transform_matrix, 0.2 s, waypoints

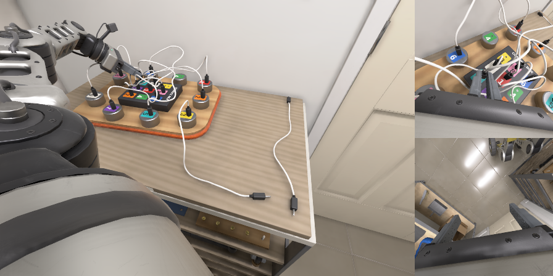R 343 -381 292, 0 0 -100, 0 100 0, 110. L 344 739 114, 69 -17 -70, -25 -97 0, 12. Base. Head 49 44. Camera 94 62 424, 48 55 -69, 75 -66 0
right matrix: -1.000 0.001 0.000 0.343 0.001 1.000 0.000 -0.381 0.000 0.000 -1.000 0.292; gripper: 0.110
left matrix: 0.681 -0.250 0.689 0.344 -0.179 -0.968 -0.174 0.739 0.711 -0.005 -0.704 0.114; gripper: 0.012
base: 0.000 0.000 0.000
head: 0.850 0.759

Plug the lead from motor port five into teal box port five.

left matrix: 0.679 -0.250 0.690 0.351 -0.179 -0.968 -0.175 0.738 0.711 -0.005 -0.703 0.114; gripper: 0.000
head: 0.849 0.759
